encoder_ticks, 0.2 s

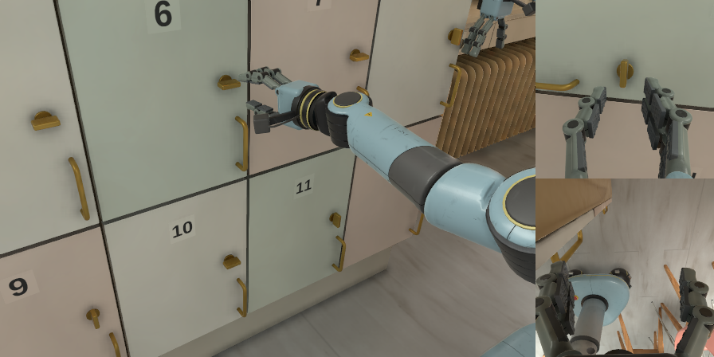R joints 55 0 63 0 -113 0, 628 -241 838, 0 0 -100, 0 -100 0, 104. L joints -5 54 102 -22 -20 -14, 577 524 899, 98 16 -12, 12 2 99, 42. Torso joints 362. Camera -114 946 1241, 69 -47 -55, -54 -84 3
2676,2048,2761,2048,758,2048,104,1992,2659,3211,1802,1824,1885,42,362

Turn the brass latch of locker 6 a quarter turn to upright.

2677,2048,2760,2048,758,2048,104,2043,2619,3171,1893,1847,1756,30,362
